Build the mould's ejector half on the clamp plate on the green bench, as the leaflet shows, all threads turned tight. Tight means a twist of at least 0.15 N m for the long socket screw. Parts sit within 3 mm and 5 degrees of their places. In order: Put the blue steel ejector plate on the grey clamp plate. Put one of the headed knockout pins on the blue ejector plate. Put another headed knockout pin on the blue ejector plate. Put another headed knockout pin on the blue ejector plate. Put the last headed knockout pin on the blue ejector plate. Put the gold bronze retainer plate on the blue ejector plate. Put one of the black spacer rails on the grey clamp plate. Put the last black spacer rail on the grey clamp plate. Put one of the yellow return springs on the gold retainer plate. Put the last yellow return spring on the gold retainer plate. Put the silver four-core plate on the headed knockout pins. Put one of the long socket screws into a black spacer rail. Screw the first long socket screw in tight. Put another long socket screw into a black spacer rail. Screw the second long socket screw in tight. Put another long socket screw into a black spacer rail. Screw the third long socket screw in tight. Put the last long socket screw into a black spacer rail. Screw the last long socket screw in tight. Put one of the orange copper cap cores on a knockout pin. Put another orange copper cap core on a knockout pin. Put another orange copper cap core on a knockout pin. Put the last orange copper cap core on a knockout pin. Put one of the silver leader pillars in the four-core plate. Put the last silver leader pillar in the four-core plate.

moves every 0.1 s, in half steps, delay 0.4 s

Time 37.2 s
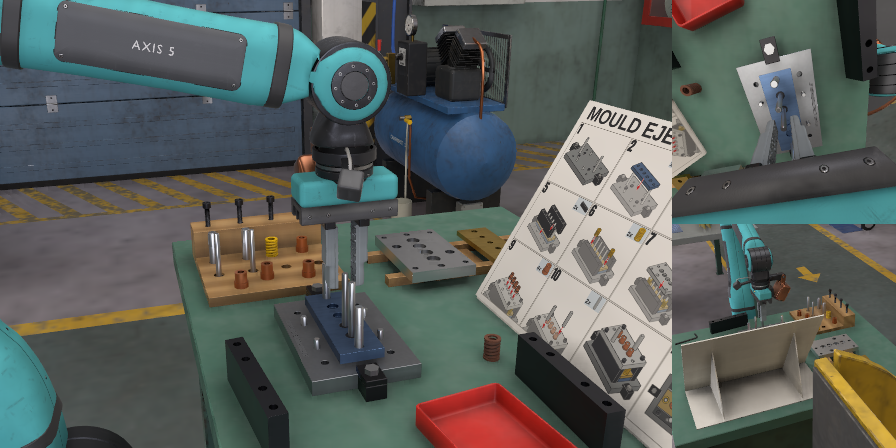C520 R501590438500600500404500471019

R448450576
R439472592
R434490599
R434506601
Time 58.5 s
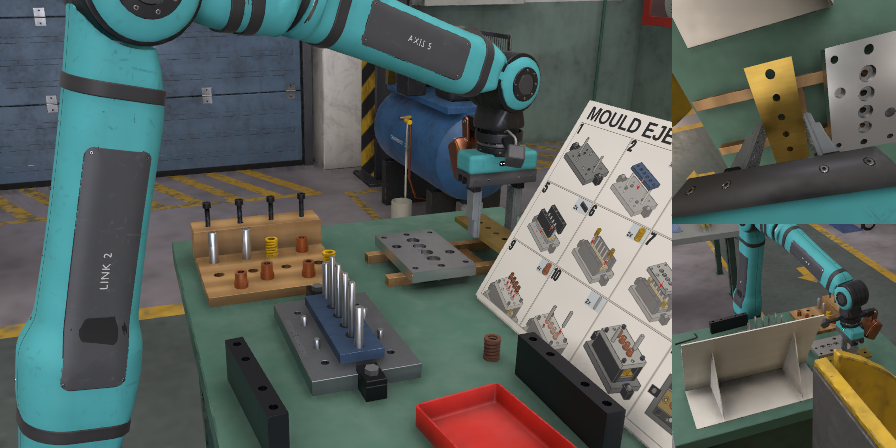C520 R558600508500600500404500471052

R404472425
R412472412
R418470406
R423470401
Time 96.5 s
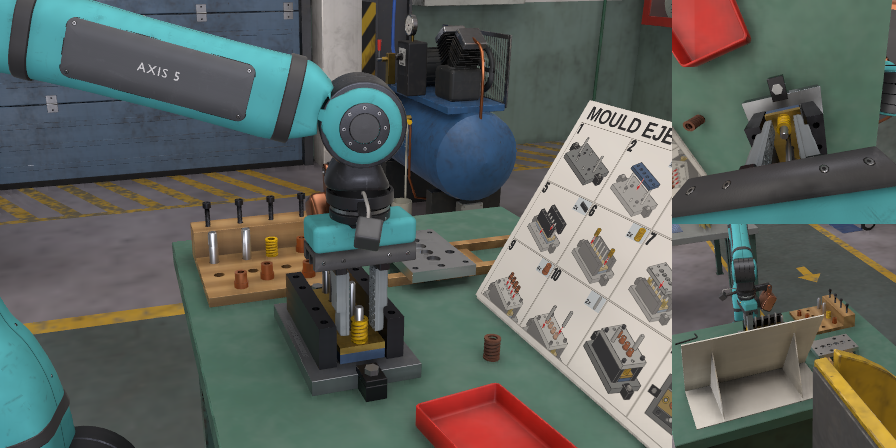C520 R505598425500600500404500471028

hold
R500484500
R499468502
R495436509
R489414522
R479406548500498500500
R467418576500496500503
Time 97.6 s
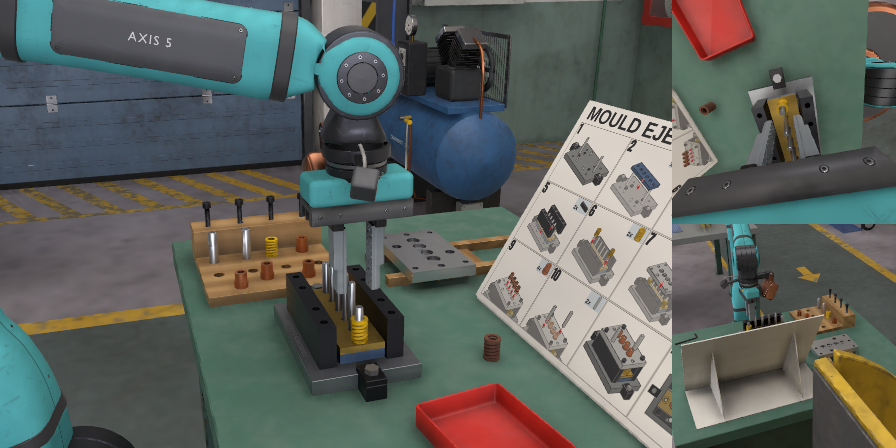C520 R504585429500600500404500471027

R449518622502494501500
R449524622502494501500
R450528622502494501500
R451530623504494501500
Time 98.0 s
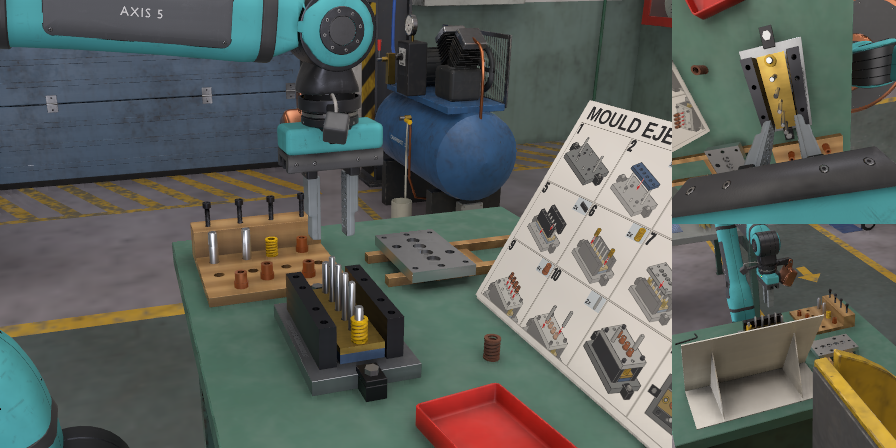C520 R496578447501600499405500468030

R450532622504494501500
R450532620504494501500
R451534618502494501500
R454536613501494503500
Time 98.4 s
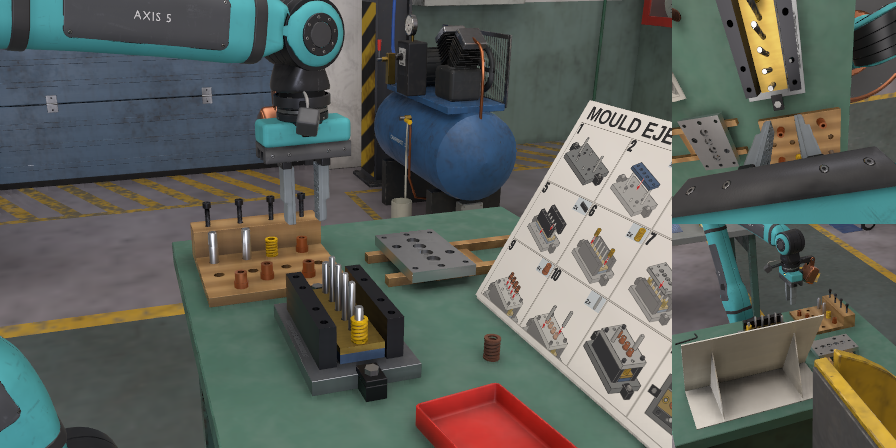C520 R489580466501600499406500466030

R460542596501494503500
R469544574
R479540543502496501500
R488532523
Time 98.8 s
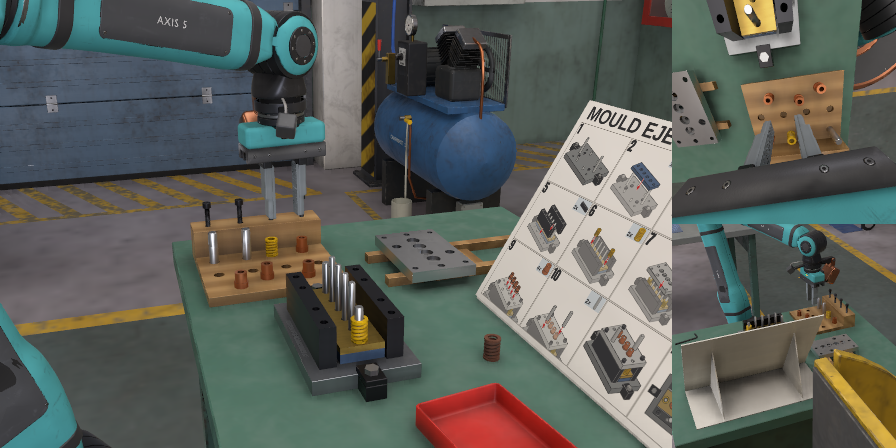C520 R480586490501600499408501462030

R495518506
hold
hold
hold
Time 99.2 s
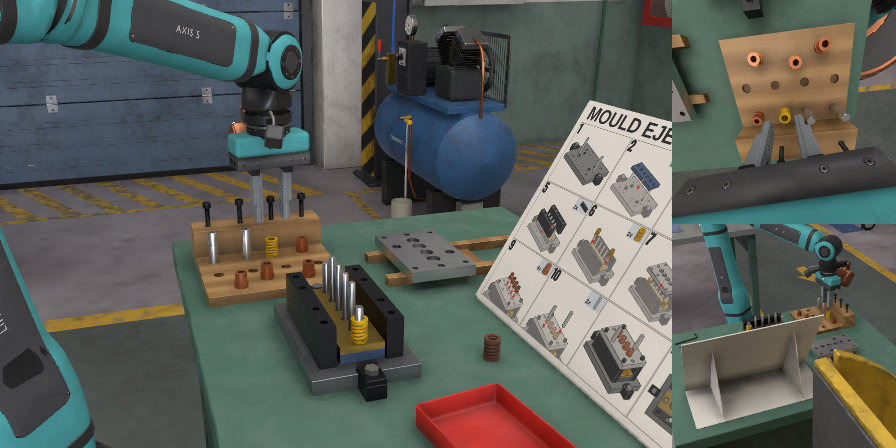C520 R474594504500600499409500459030

R500508500
R500518500
R498532499
R498538499
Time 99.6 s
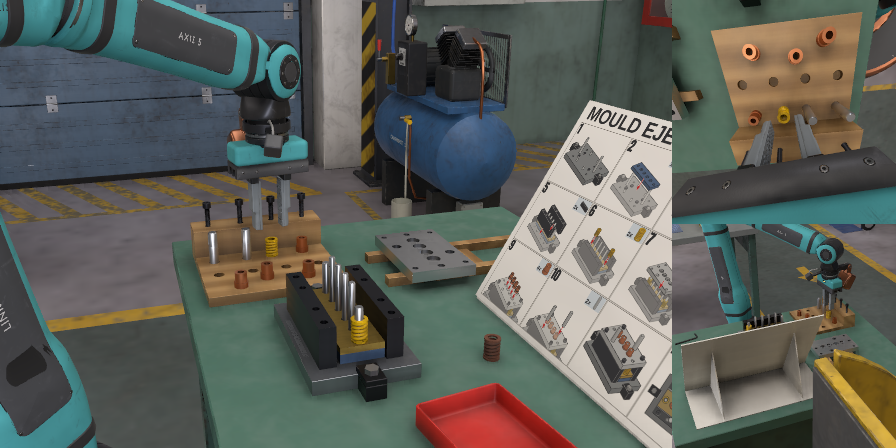C520 R474596505500600500409500459030

R498536499
R498524499
R498512499
hold
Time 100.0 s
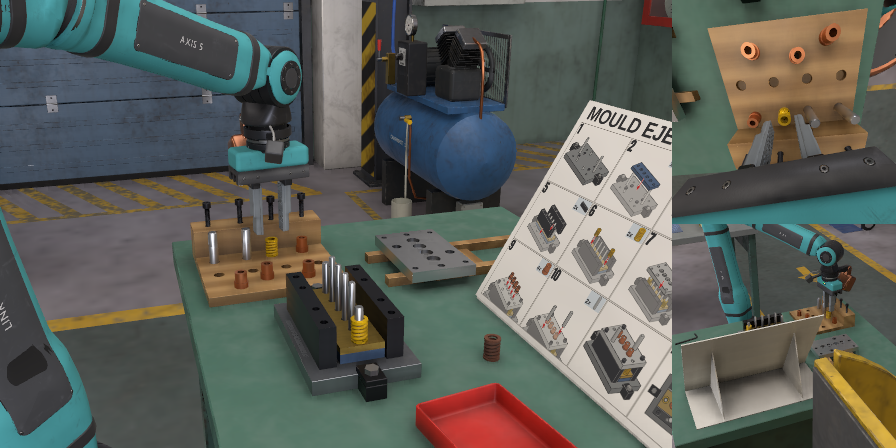C520 R474598505500600500409500459030

hold
hold
R498498499501500498470
hold
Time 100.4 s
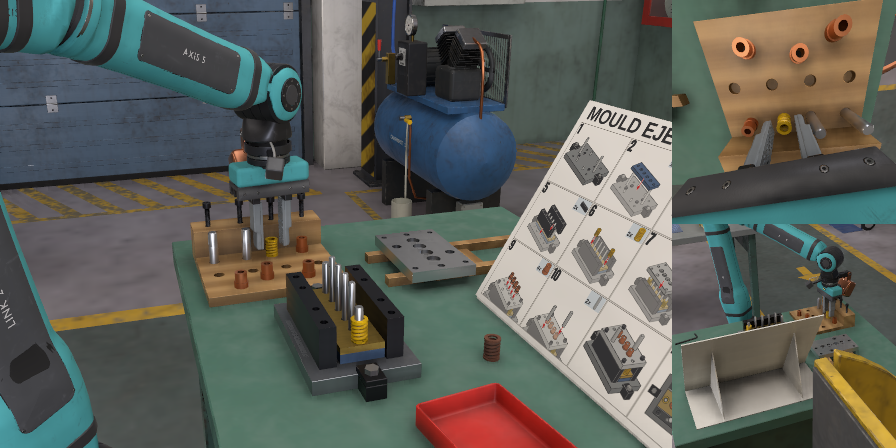C520 R474604505500600500409500459030

hold
hold
hold
hold
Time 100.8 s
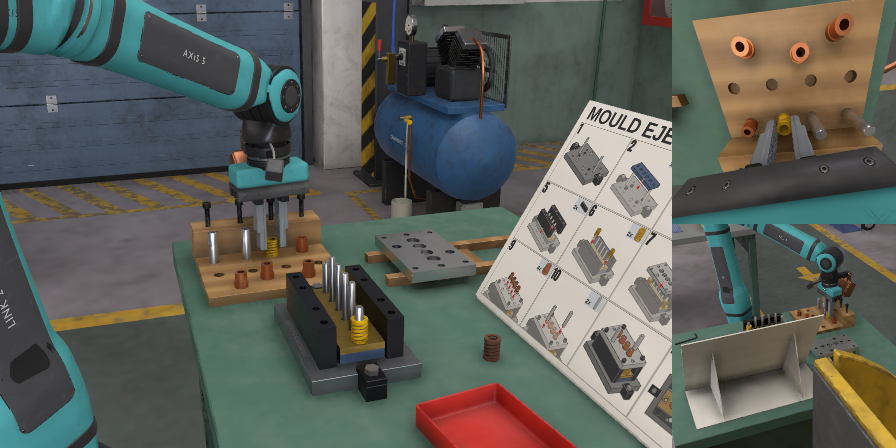C520 R474605505500600500409500459018

R498484499
R499468497
R503448488
R510436474
R524436443500502500500
R536446416499504502500
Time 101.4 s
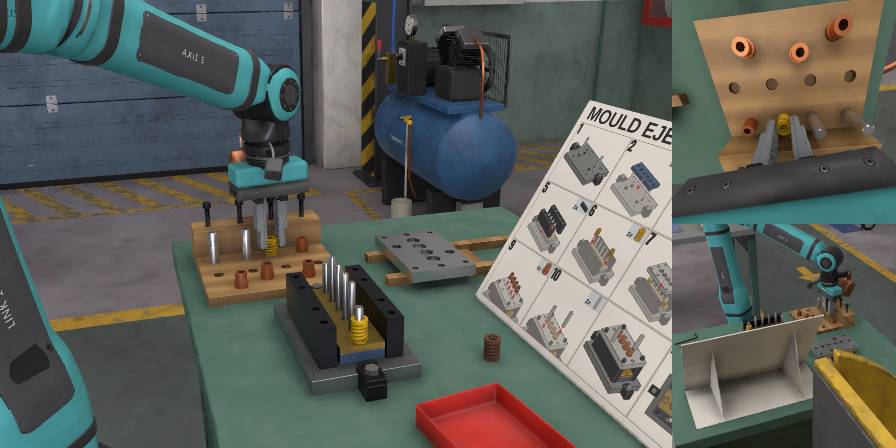C520 R474604505500600500409500459018

R546456394500506500500
R550462387500508500500
R550464384498510499500
R551466385498510499500
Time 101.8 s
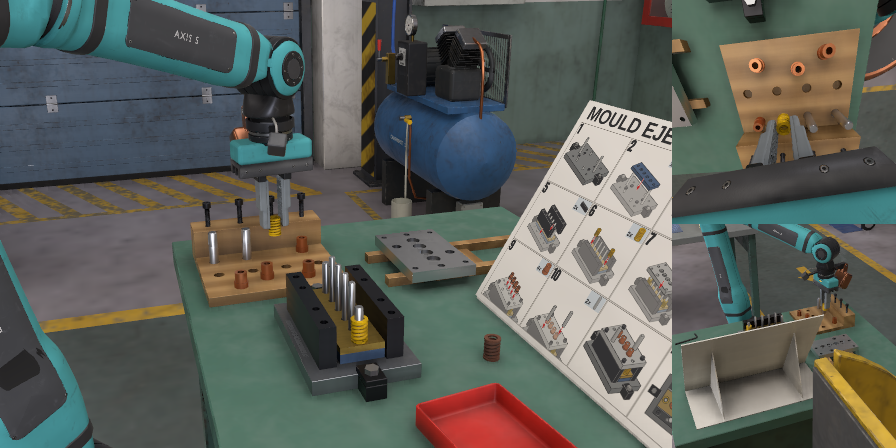C520 R476594499500600500409500459018

R550468386496510499500
R549472390497510497500
R542482404496510499500
R534494423498508499500
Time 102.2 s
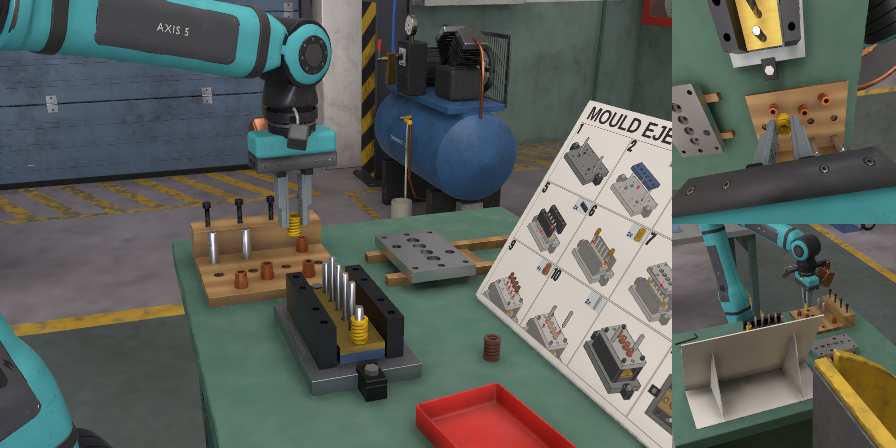C520 R485587480499600501407500464018

R521508450
R511516472
hold
hold
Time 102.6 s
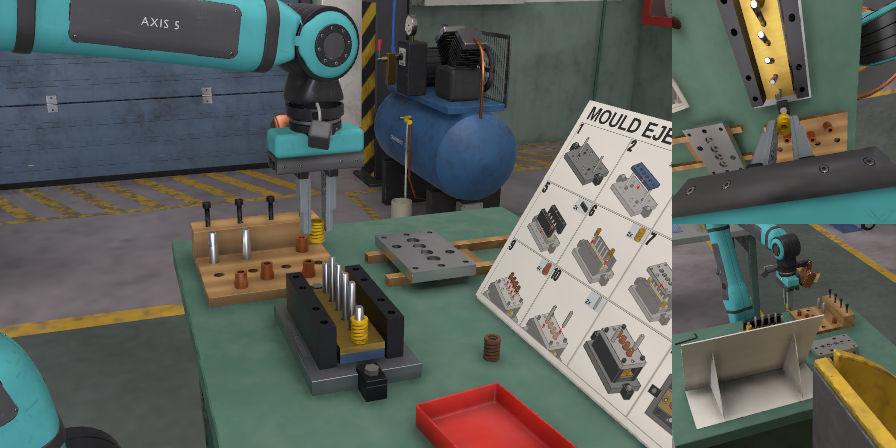C520 R493583462500600501405500469018

hold
hold
R498500499
hold
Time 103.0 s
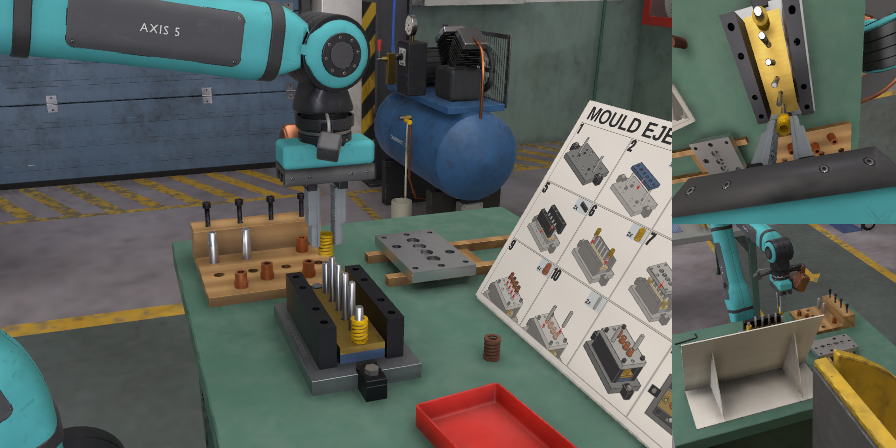C520 R495585457500600500404500470018

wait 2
R500500500
R500504500499502497500
R500508500
R497512501
R498512499500500500500
R498512499
R498512499
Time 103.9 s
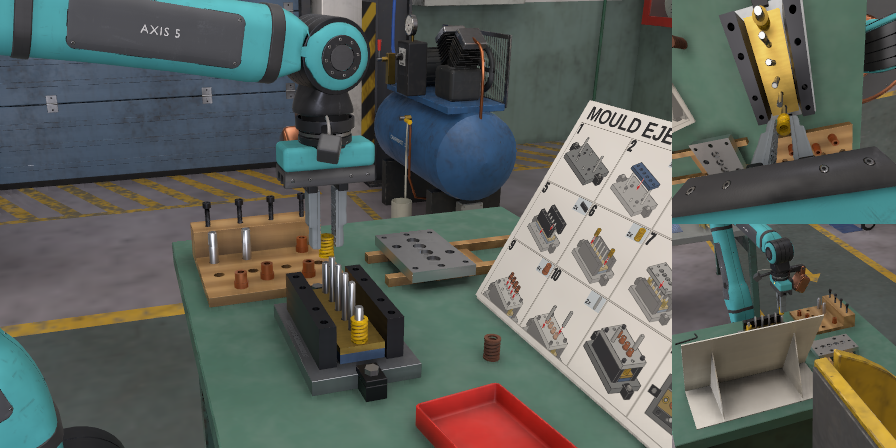C520 R496586457500600500404500471018

R498512499
R498512499
R498512499
R498512499
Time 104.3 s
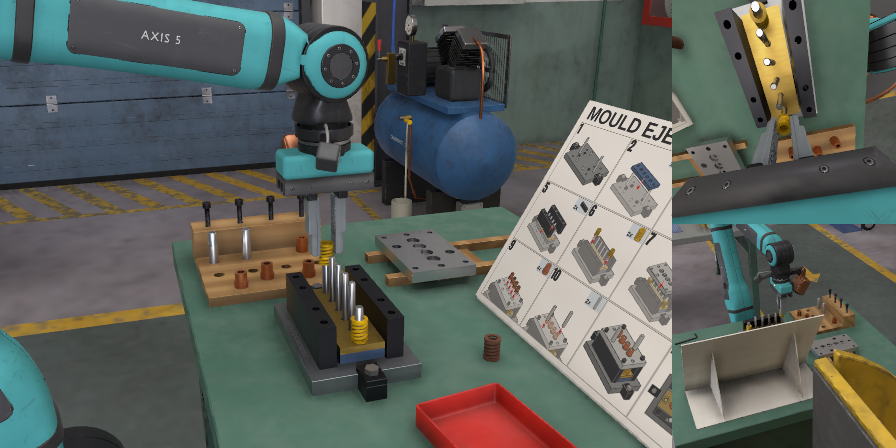C520 R496588457500600500404500471018

R498512499
R498512499
R498512499
R500512500
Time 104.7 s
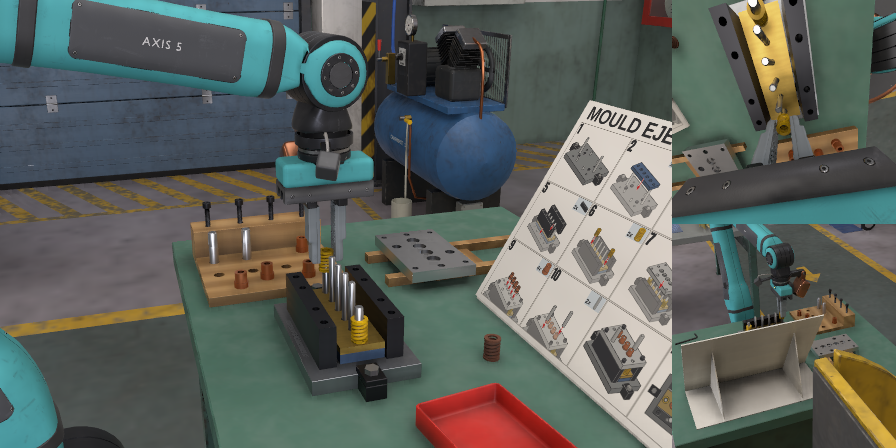C520 R495591457500600500404500471018

R500512500
R500512500
R498512499
R498512499
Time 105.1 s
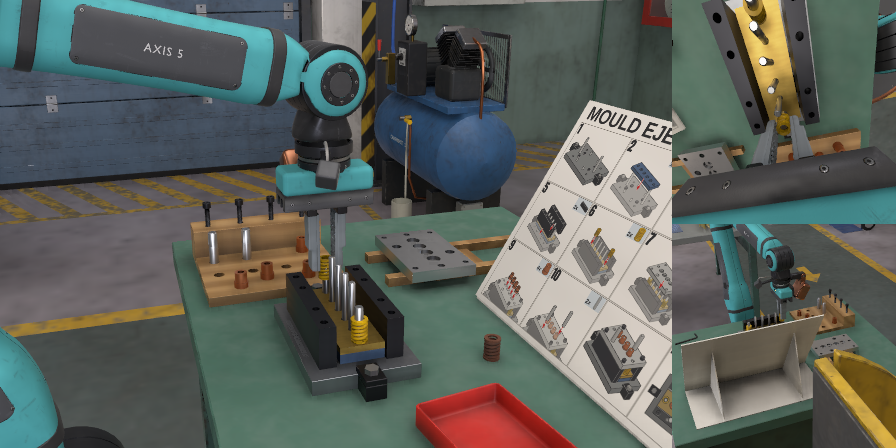C520 R495593457500600500404500471018

R498512499
R498512499
R498512499
R498508499
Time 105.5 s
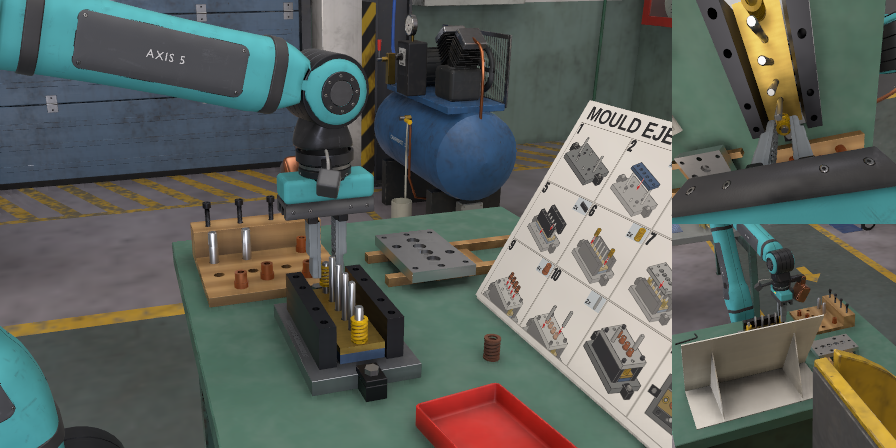C520 R496596457500600500404500471018

hold
hold
R498500499500500500510
R498498499500500500509
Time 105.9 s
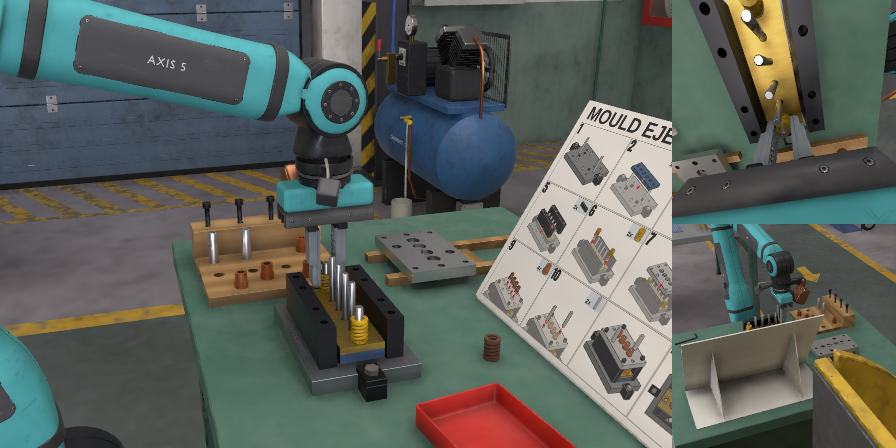C520 R495598457500600500404500471018

hold
hold
hold
hold
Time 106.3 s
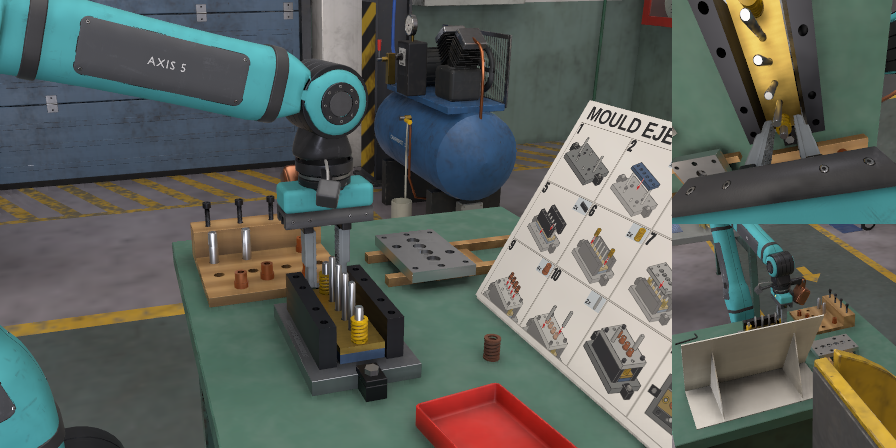C520 R495598457500600500404500471028

R498486499
R500472500
R503446505
R507428511
R524426530
R542438553500500500540
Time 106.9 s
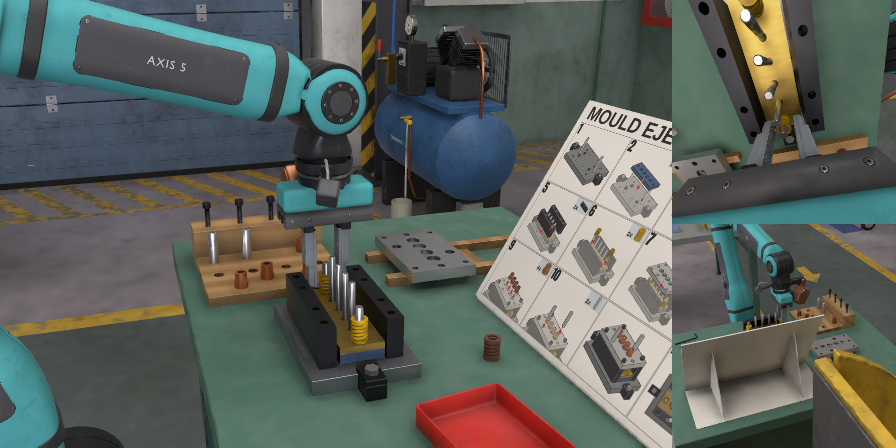C520 R495598457500600500404500471027

R561464575500500500540
R570488586500500500540
R575508592500500500540
R576518592502500501540
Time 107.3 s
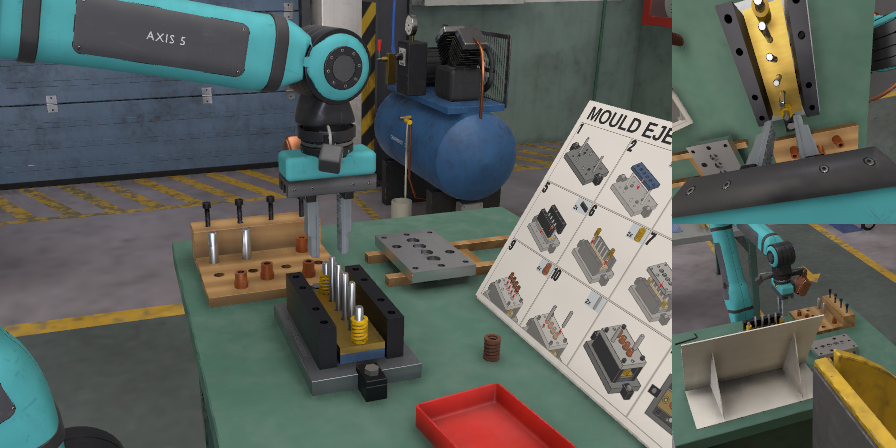C520 R497587459501600500404501471027

R574524594502500501531
R573526591
R570526588
R567526583
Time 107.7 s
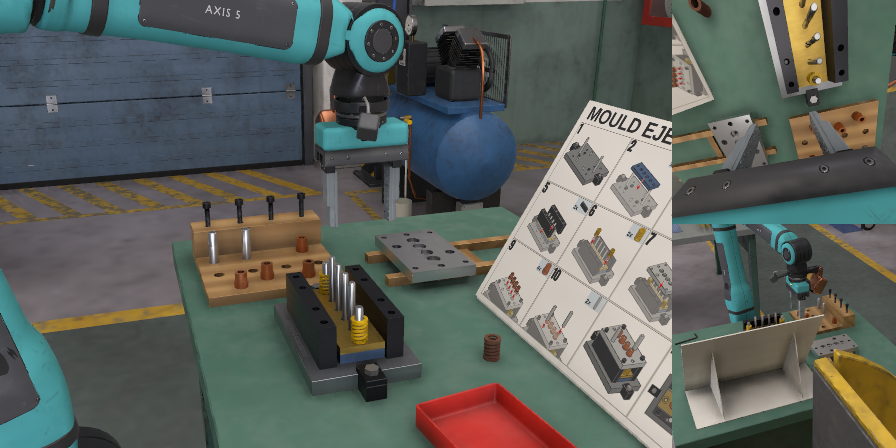C520 R509583473500600499404500471079

R554528569
R543530553
R526528531
R514522515
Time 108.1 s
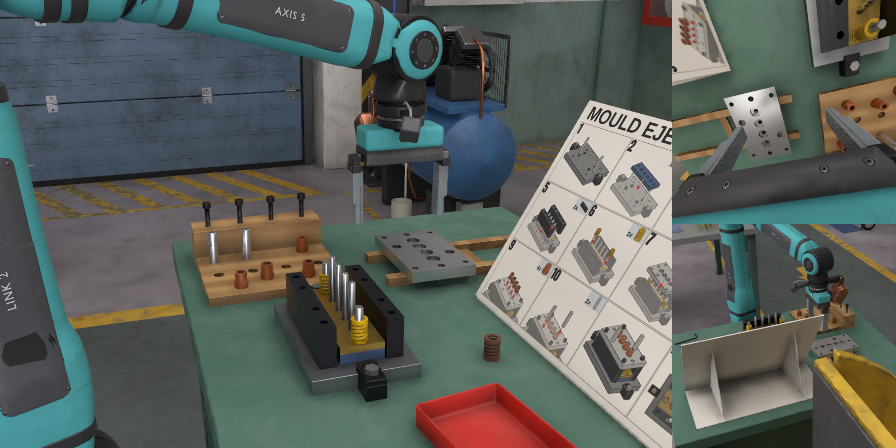C520 R522588489500600500404500471110

R505512506
hold
hold
hold
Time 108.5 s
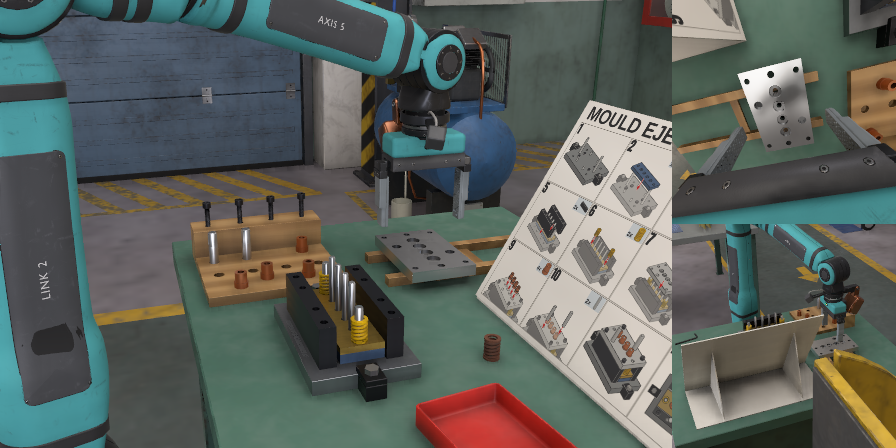C520 R531593500500600500404500471110

R499506498
R499516498
R499534498
R499544498
R499548498
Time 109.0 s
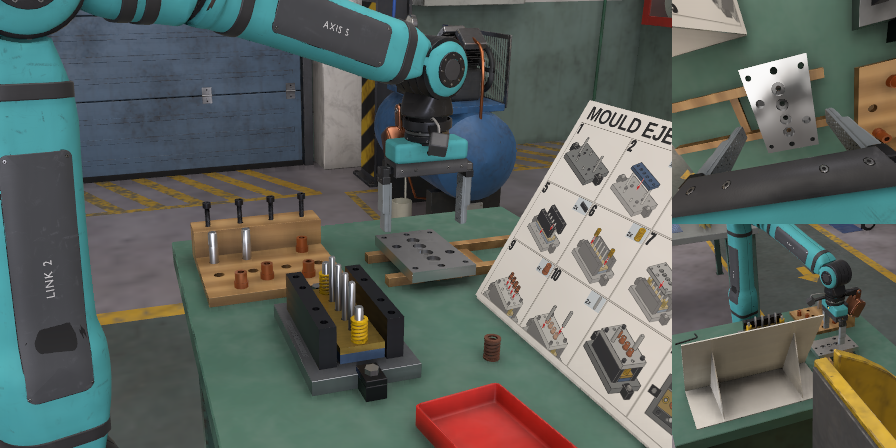C520 R531595501500600500404500471110

R499544498
R498532499
R498520499
R498510499
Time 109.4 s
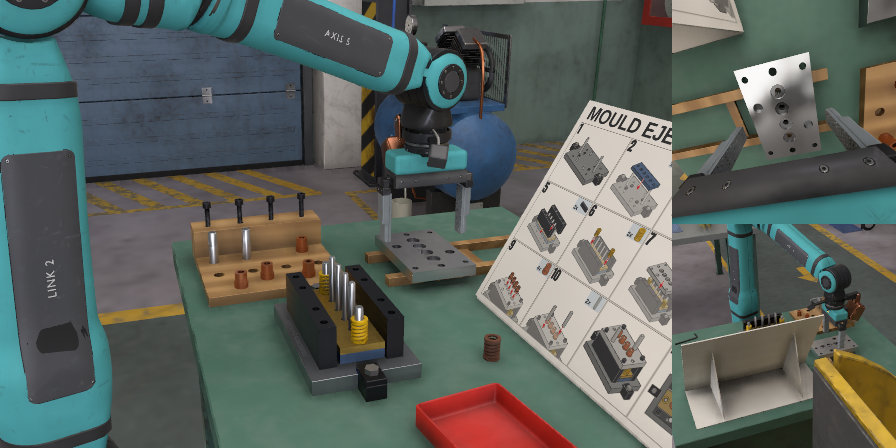C520 R531600500500600500404500471110

R499502498
hold
R499496498500500500460
R499498498500500500460
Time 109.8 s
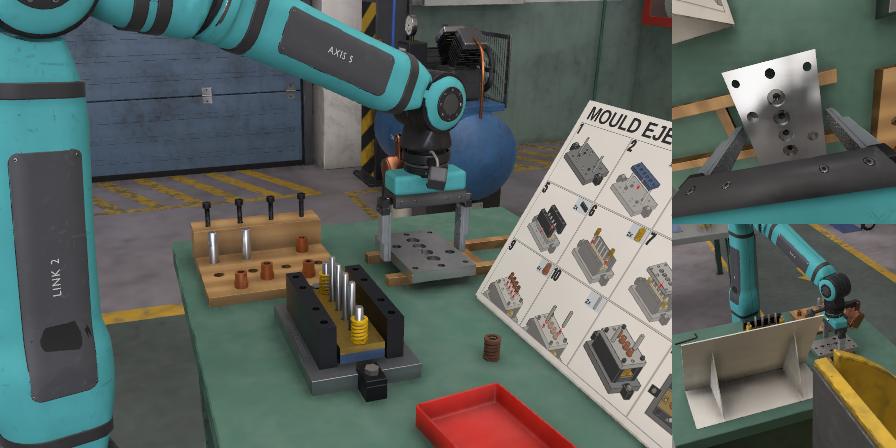C520 R531607500500600500404500471110

R498498499500500500460
R498498499500500500490
R498498499500500500490
R498498499500500500490
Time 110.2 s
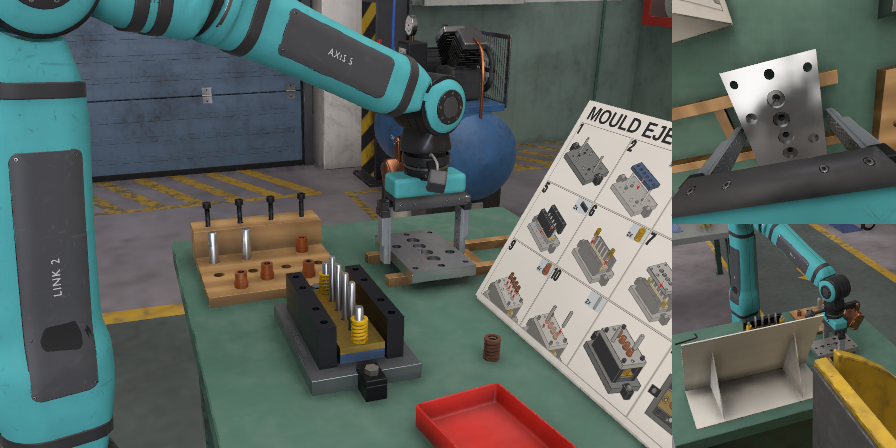C520 R531607500500600500404500471110

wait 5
R498486499
R499472498
R495446494
R492422485
R479414460
R466410433
R453422408
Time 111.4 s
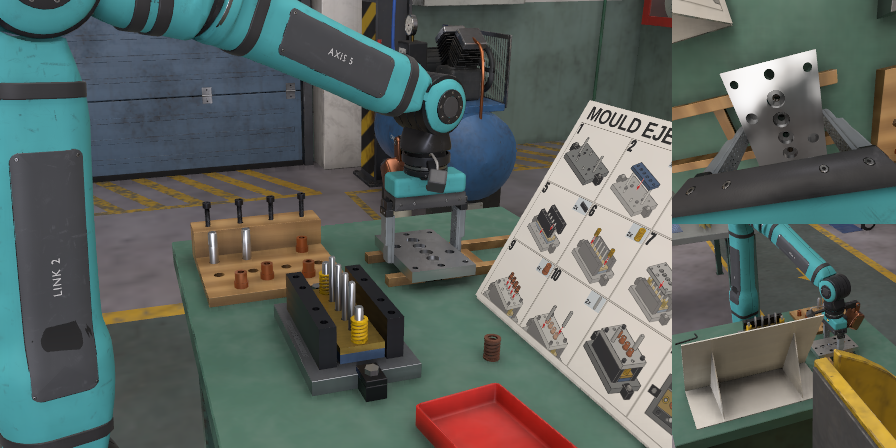C520 R531607500500600500404500471098

R447432398
R444446395
R444450395
R444448395
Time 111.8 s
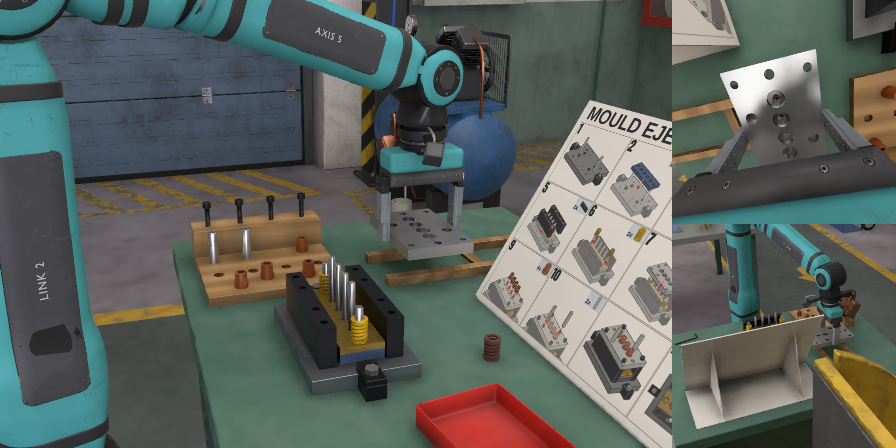C520 R528596495500600500404500471098

R445450393
R445448393
R444452395
R444456397
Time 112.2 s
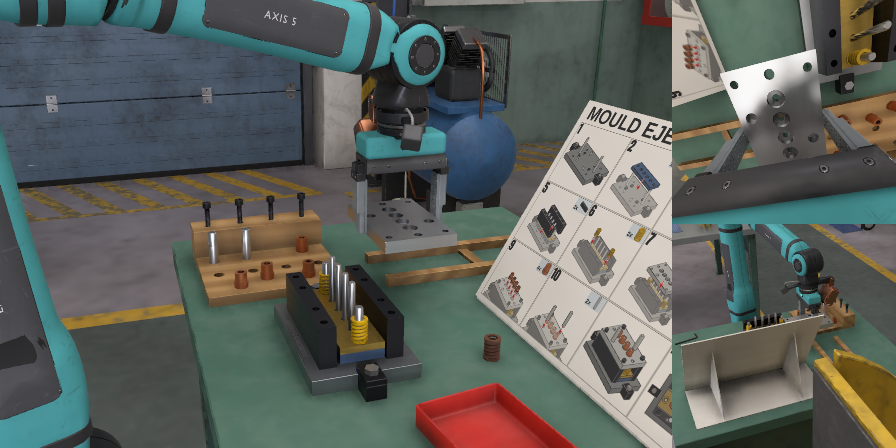C520 R519587477500600500404500471098

R446466402
R454486417
R467504438
R482516463
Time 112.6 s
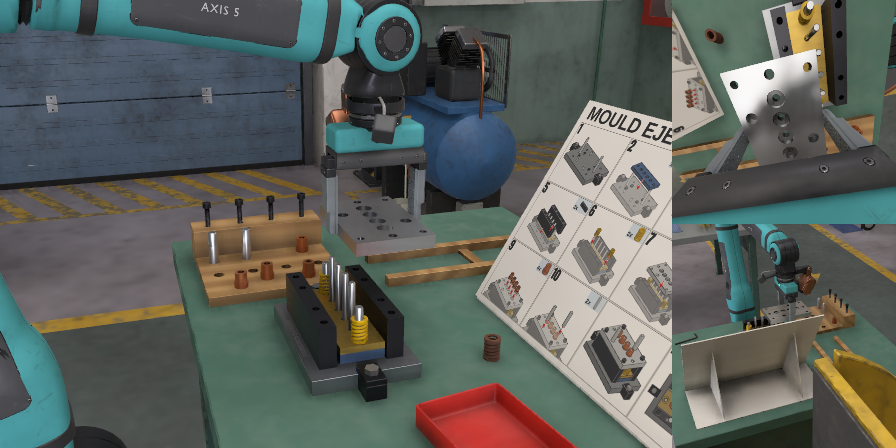C520 R509580458500600500404500471098

R491514483
R497504495
R498496499
hold
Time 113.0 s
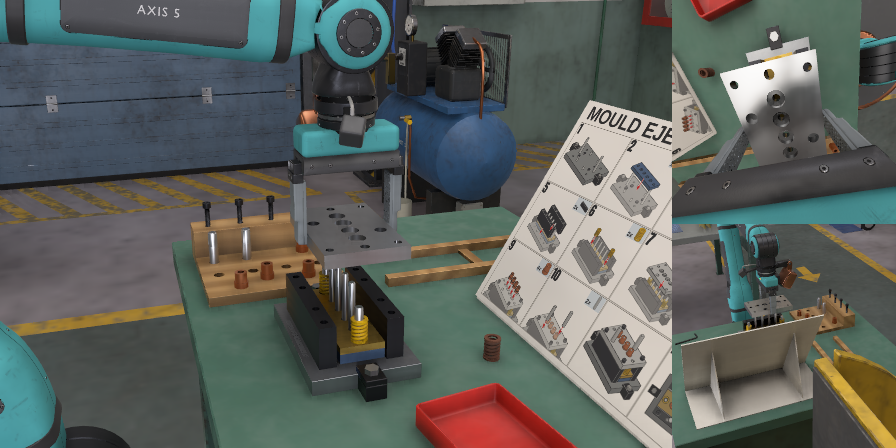C520 R501579443500600500404500471098

R498488499
hold
hold
hold
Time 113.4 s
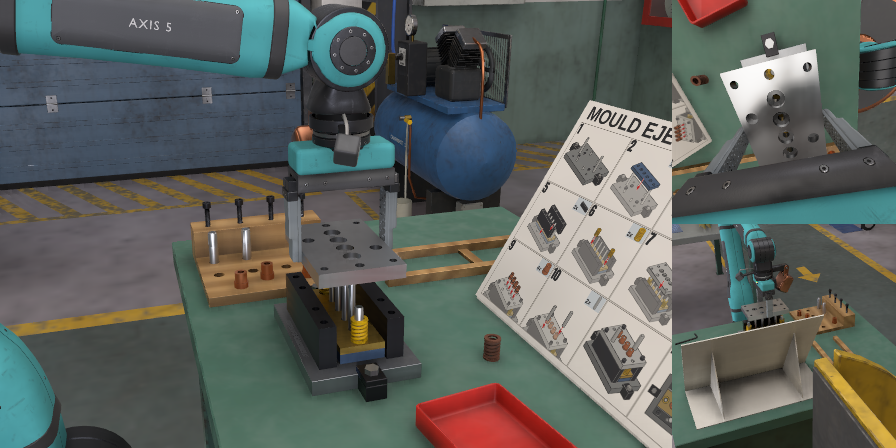C520 R500582441500600500404500471098

R498490499
R498492499
R498496501
R498498501
R498502499
R498502499
R498502499
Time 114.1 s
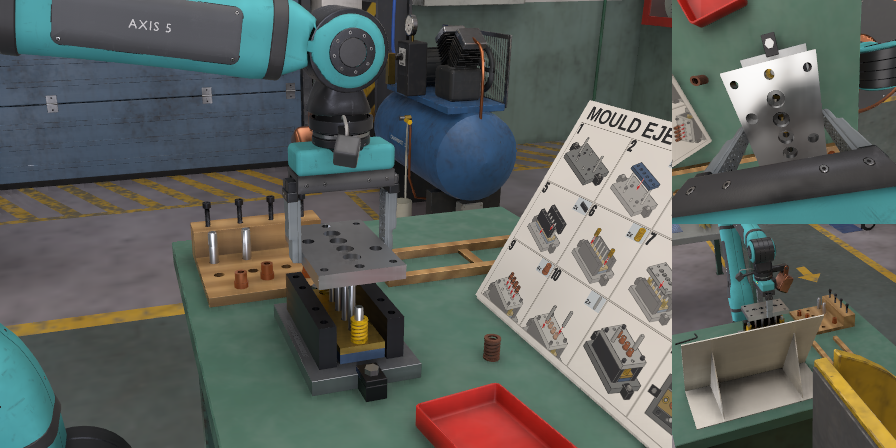C520 R500583441500600500404500471098

R498502499
R498502499
R498502499
R498502499
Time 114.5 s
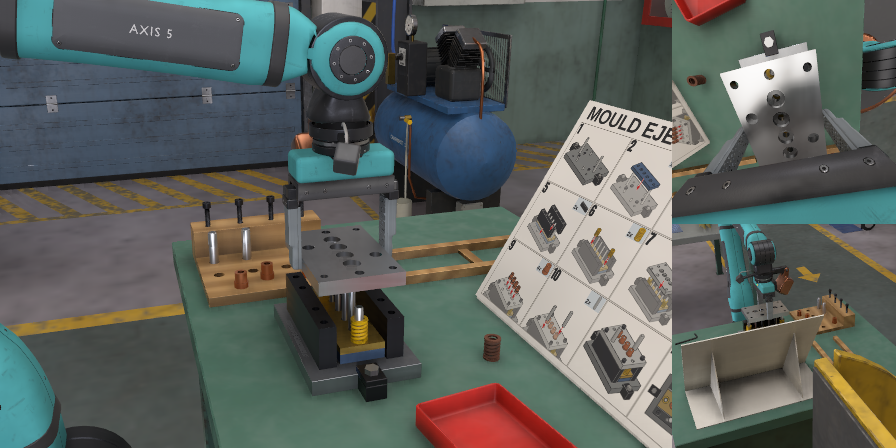C520 R500585441500600500404500471098

R498502499
R498502499
R498500499
R498502499
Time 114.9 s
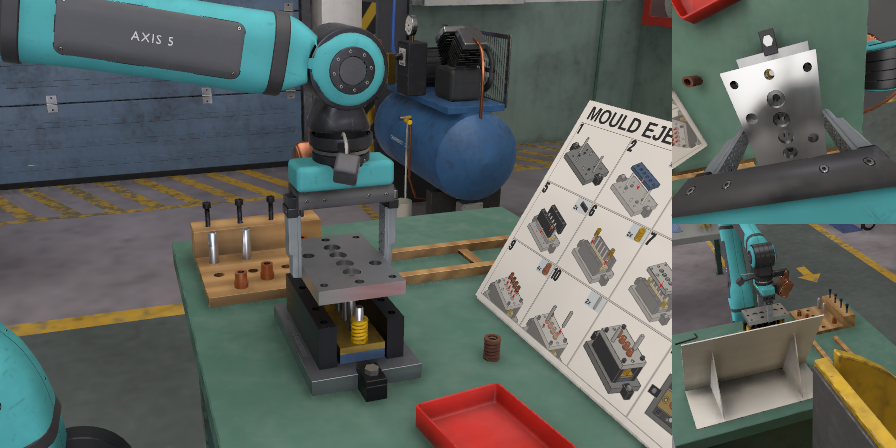C520 R500587441500600500404500471098

R498502499
R498502499
R498500499
R498500499
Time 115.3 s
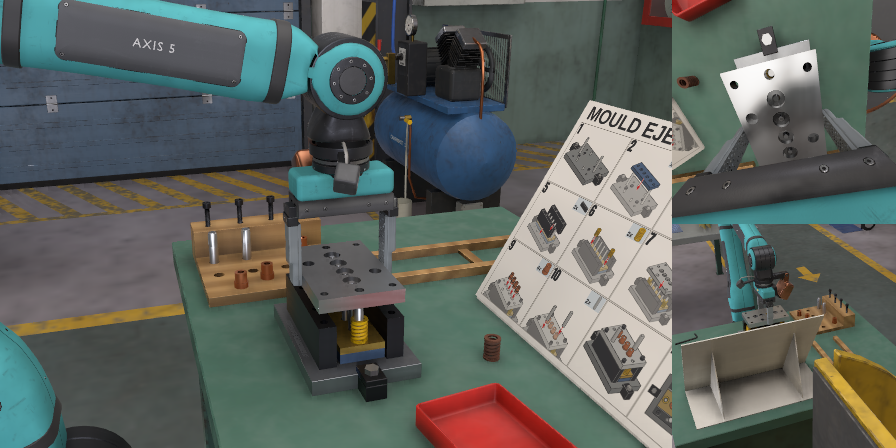C520 R500589441500600500404500471098

R498502499
R498502499
R498502499
R498502499
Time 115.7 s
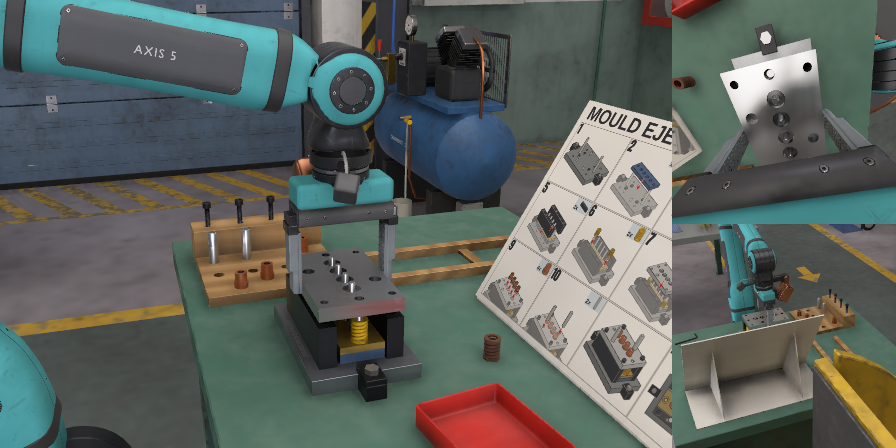C520 R500592441500600500404500471098

hold
hold
R498496499500500500512
R498500499
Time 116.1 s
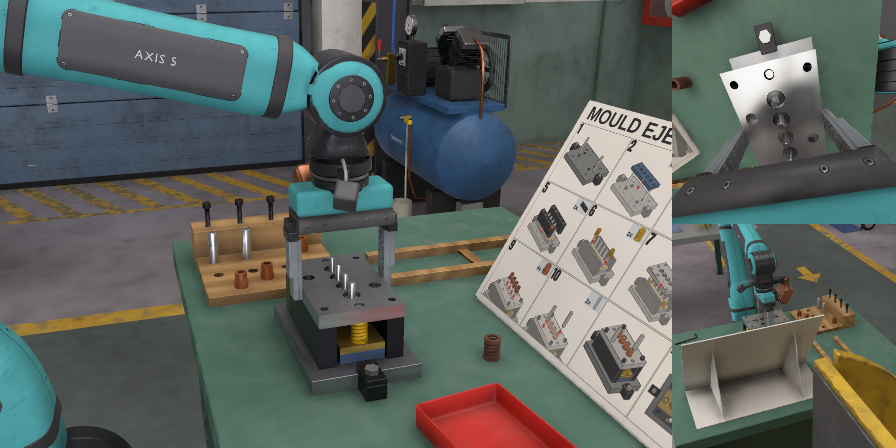C520 R500594441500600500404500471098

R498498499
hold
hold
hold
hold
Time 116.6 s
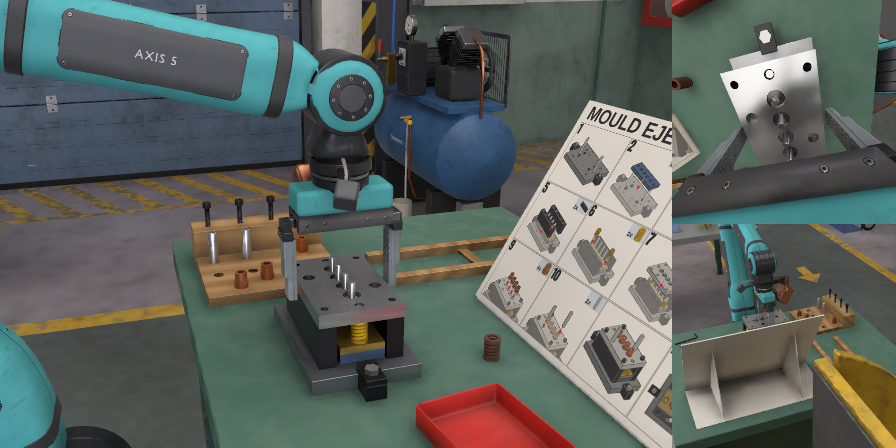C520 R500594441500600500404500471110

R498486501
R496472507
R489452530
R479440554
R469444582
R461456601500500500460
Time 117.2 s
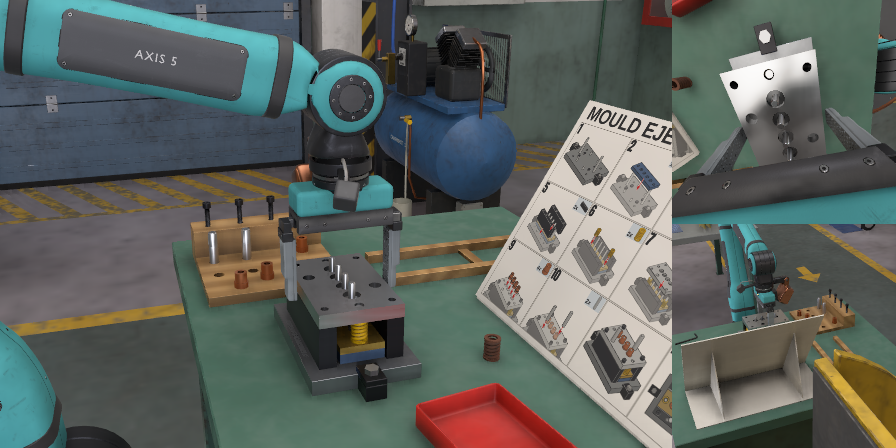C520 R500594441500600500404500471110

R457474614500500500460
R456484618502500501460
R455490620502500501460
R455492620502500501460
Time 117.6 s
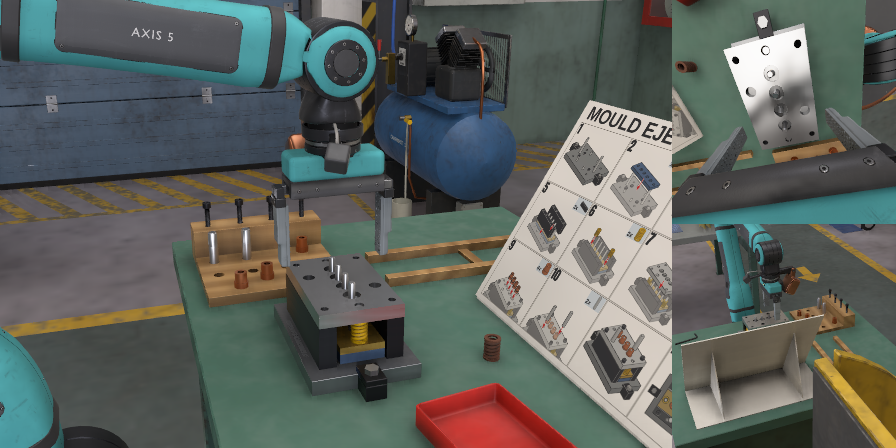C520 R498586447500600500404500471110

R455494622502500501477
R455494622
R453494622
R453494620
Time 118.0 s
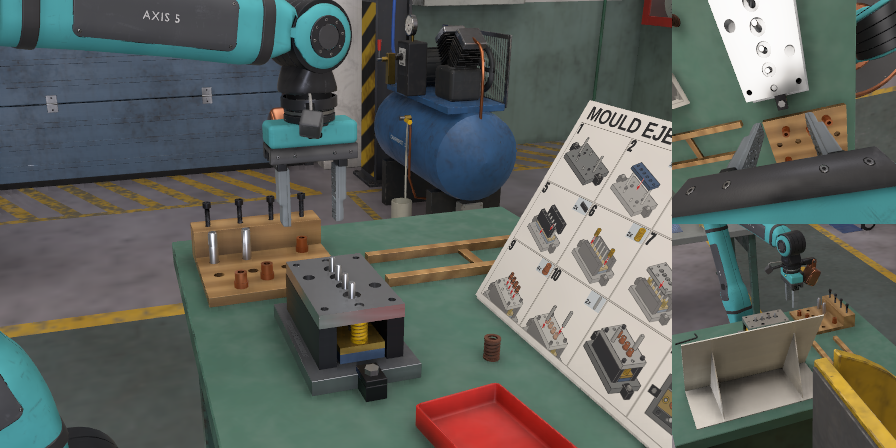C520 R490581470501600499404500471047

R454494618
R458496613
R462502597
R470510579
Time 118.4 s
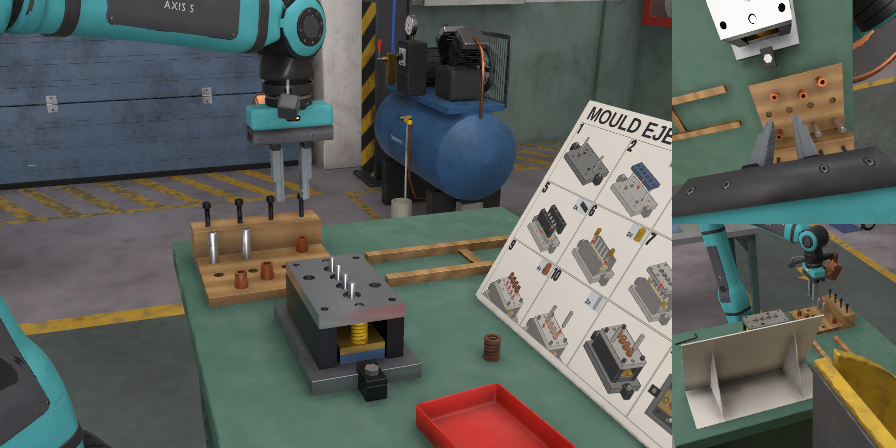C520 R482580491501600499404501471024

R481516551
R489516528
R495512511
hold
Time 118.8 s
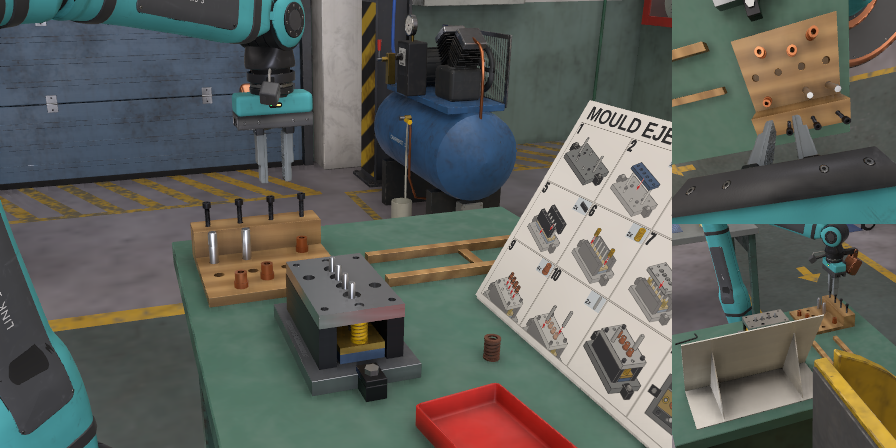C520 R476579509501600499404500471024

hold
hold
R499506498
R499514498
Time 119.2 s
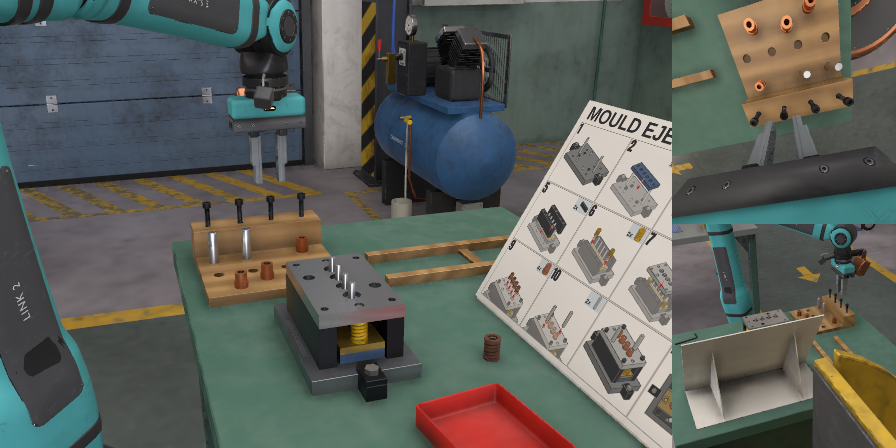C520 R473582518500600499404500471024

R499526498
R499532498
R498528499
R498518499
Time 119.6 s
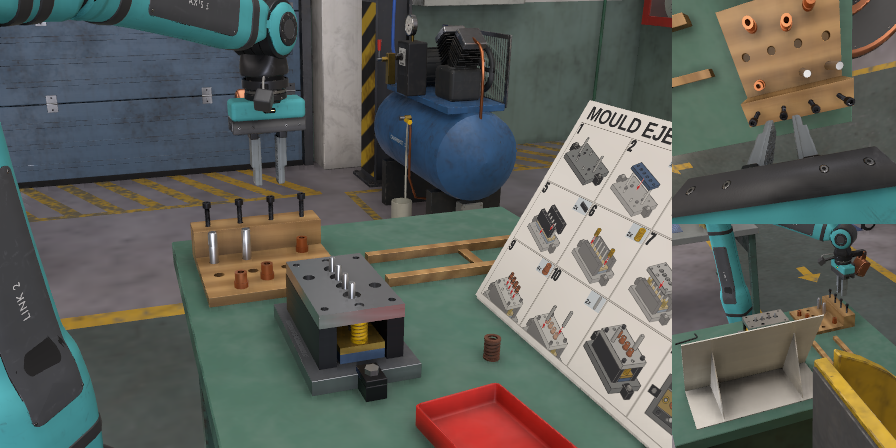C520 R473583518500600500404500471024

R498508499
hold
R501500498
R501498498500500500475
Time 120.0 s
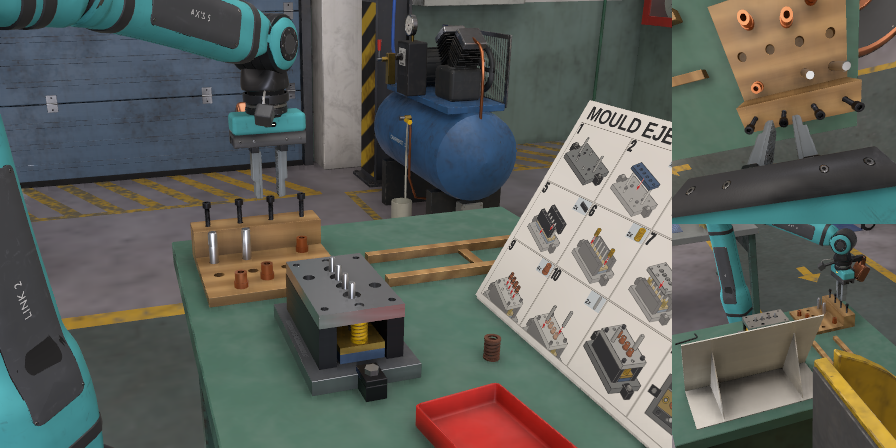C520 R473589518500600500404500471024

R499498498
hold
hold
hold
